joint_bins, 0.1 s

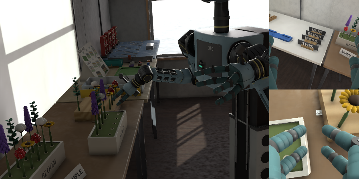R joints -34 28 24 134 6 -65 130, 398 -465 139, 63 -42 -65, -56 -83 0, 21, tips 19 -19 131, 19 19 131, -19 19 131, -19 -19 131. L joints -12 30 70 141 -98 80 -92, 375 428 437, 96 -14 -23, -11 -99 13, 112, tips 19 66 131, 19 -66 131, -19 -66 131, -19 66 131. Torso joints 770. Base. Camera 900 1300 752, -31 -90 -29, -94 35 -8

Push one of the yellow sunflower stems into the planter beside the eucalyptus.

124 131 133 116 137 141 122 49 128 128 128 128 128 128 128 128 128 128 128 128 128 127 128 128 128 128 128 255 128 128 128 128 128 128 128 128 128 128 128 128 129 128 128 128
